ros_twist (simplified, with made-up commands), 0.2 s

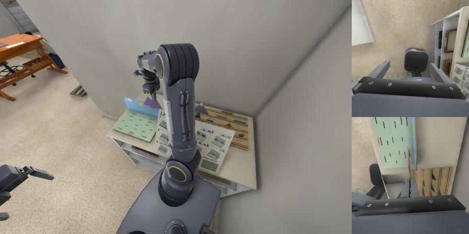R 412 -451 1096, -1 0 -100, 21 -98 0, 2. L 420 150 1153, 0 0 -100, 0 -100 0, 110. Base. Head -58 52. Camera 12 -64 1589, 33 -53 -78, -85 -53 0

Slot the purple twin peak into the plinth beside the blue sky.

right_twist: {linear: {x: 0.111, y: 0.035, z: -0.190}, angular: {x: 0.00, y: 0.00, z: 0.00}}
right_gripper: {position: 0.000}
left_twist: {linear: {x: 0.002, y: 0.001, z: -0.001}, angular: {x: 0.00, y: 0.00, z: 0.00}}
left_gripper: {position: 0.110}
cmd_vel: {linear: {x: 0.000, y: 0.000}, angular: {z: 0.00}}
head: {pan: 0.00, tilt: 0.00}
